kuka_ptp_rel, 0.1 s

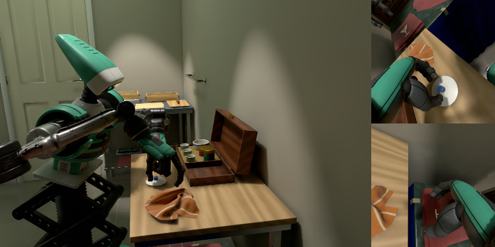R joints 112 95 -76 124 76 -80 43, 476 -393 173, -1 0 -100, 97 -24 -1, 70, tips 15 4 124, 24 90 125, 7 89 126, -10 40 66, -21 39 59. L joints 78 34 -63 128 76 -74 1, 365 -48 70, 0 -1 -100, -9 100 -1, 37, tips 15 -21 124, 24 -73 126, 6 -73 125, -10 -40 66, -22 -39 60. Torso joints 136. Base. Camera 642 -1217 547, -12 96 -24, 99 11 -3

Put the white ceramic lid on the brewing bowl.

R: GRIP(70.7)
L: PTP_REL {A1 -0.73, A2 0.06, A3 -0.63, A4 -0.65, A5 -0.80, A6 0.74, A7 -0.85}
L: GRIP(29.9)
L: SET_thumb({thumb_x -0.1, thumb_y -2.6, thumb_z 0.0})
L: SET_index({index_x 0.0, index_y 1.5, index_z 0.0})
L: SET_middle({middle_x 0.0, middle_y 1.0, middle_z 0.0})
